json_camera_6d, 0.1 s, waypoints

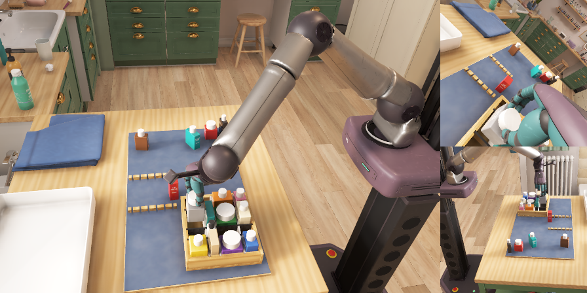R -65 131 984, -6 78 62, -35 -60 72, 33, tips 15 22 124, 24 70 125, 6 71 125, -10 43 56, -22 41 51. Base. Camera 872, 6 -78 -63
{"arm": {"position": [-0.065, 0.131, 0.984], "rotation": [-0.935, 0.174, -0.308, -0.349, -0.601, 0.720], "gripper": 0.033, "thumb": [0.015, 0.022, 0.124], "index": [0.024, 0.070, 0.125], "middle": [0.006, 0.071, 0.125], "ring": [-0.010, 0.043, 0.056], "little": [-0.022, 0.041, 0.051]}, "base": [0.000, 0.000, 0.000]}

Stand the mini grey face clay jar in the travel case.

{"arm": {"position": [-0.066, 0.143, 0.993], "rotation": [-0.936, 0.174, -0.307, -0.348, -0.602, 0.719], "gripper": 0.019, "thumb": [0.017, 0.041, 0.120], "index": [0.022, 0.061, 0.123], "middle": [0.006, 0.063, 0.123], "ring": [-0.010, 0.043, 0.056], "little": [-0.021, 0.041, 0.051]}, "base": [0.001, 0.000, 0.001]}
